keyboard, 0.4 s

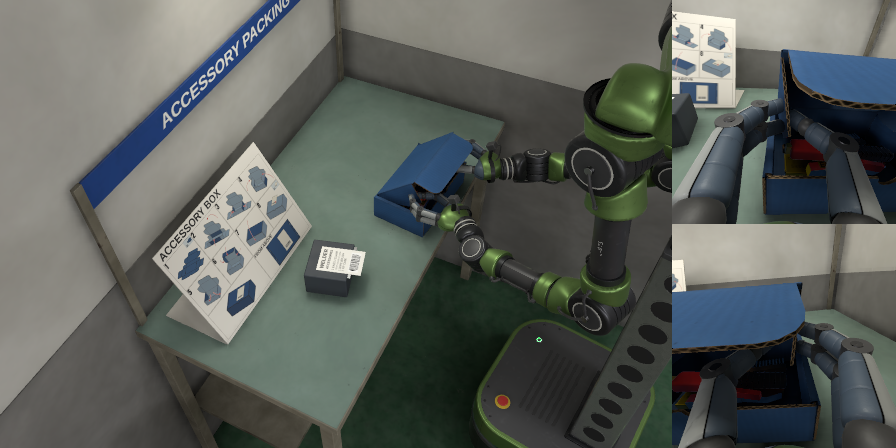R 253 1312 1365, -83 0 56, 56 -2 83, 23, tips 0 -19 145, 12 22 146, -12 19 147. L 142 1319 1199, -81 0 59, 59 2 81, 0, tips 0 10 144, 12 -7 146, -12 -5 142. Base. Camera 2259, -4 76 65, 100 5 0

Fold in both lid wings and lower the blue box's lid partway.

R> d36 f2 s20 e3 index 0 -1 0 middle 0 1 0
